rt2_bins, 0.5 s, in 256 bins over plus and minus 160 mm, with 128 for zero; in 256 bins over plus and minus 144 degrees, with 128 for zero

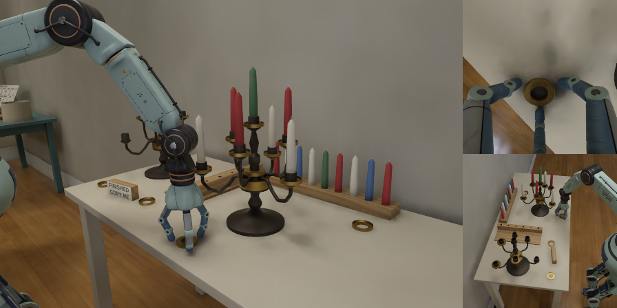R 368 -447 735, 0 0 -100, 51 -86 0, 67, tips 0 -41 146, 36 21 146, -36 20 147. Base. Camera -96 -1118 1172, 66 70 -26, 72 -69 -3

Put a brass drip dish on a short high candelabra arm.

0 128 128 129 128 128 128 160 128 135 128 123 126 128 133 125 128 128 128 128
